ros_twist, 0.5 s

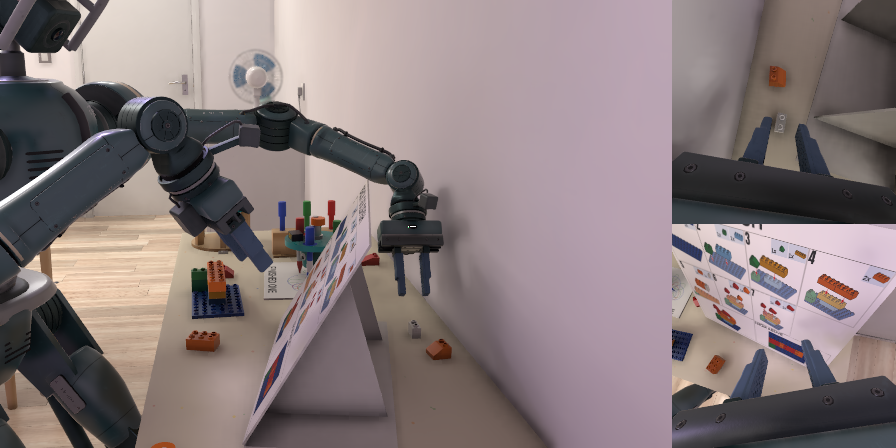R 485 -131 225, 36 45 -82, 78 -62 0, 45. L 637 225 79, 21 -53 -82, -93 -38 1, 32. Base. Camera 820 -894 473, -27 93 -24, 96 28 2

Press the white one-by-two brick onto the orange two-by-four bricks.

right_twist: {linear: {x: 0.000, y: 0.000, z: 0.000}, angular: {x: 0.00, y: 0.00, z: 0.00}}
right_gripper: {position: 0.045}
left_twist: {linear: {x: 0.003, y: -0.005, z: -0.013}, angular: {x: 0.00, y: 0.00, z: 0.01}}
left_gripper: {position: 0.032}
cmd_vel: {linear: {x: 0.000, y: 0.000}, angular: {z: 0.000}}
